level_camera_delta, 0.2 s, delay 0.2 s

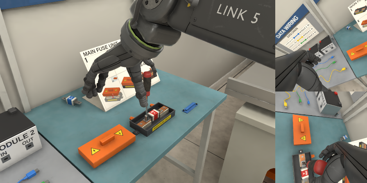R 33 406 784, 38 92 -2, -92 39 5, 50, tips 12 8 104, 18 71 105, 3 71 105, -10 71 102, -23 73 92. L -35 223 358, 0 100 0, 89 0 -46, 81, tips 13 10 103, 18 -89 104, 3 -90 105, -11 -90 102, -24 -88 86. Base. Camera 648, 0 51 86, 100 1 0

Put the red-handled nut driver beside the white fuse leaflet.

R500508500464516530499t500500500i501500500m500501500r500500500l500500501 L500500500
